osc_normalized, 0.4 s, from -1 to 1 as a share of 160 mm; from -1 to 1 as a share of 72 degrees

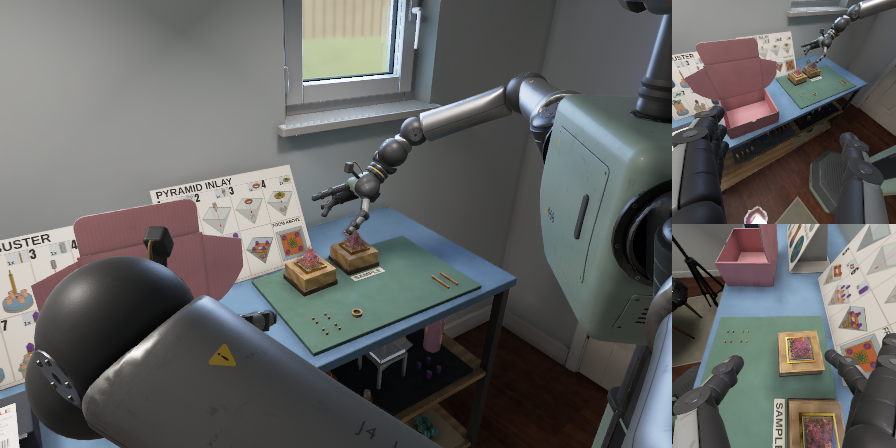R 512 -489 201, 56 49 -67, 68 -73 3, 94, tips 0 -57 145, 23 103 129, 0 55 147, -23 102 129. L 580 235 418, 13 -86 -49, -99 -15 0, 126, tips 0 76 145, 23 -74 147, 0 -74 147, -23 -74 147. Base. Camera 378 642 750, 11 -89 -44, -99 -13 2

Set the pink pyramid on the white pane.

done
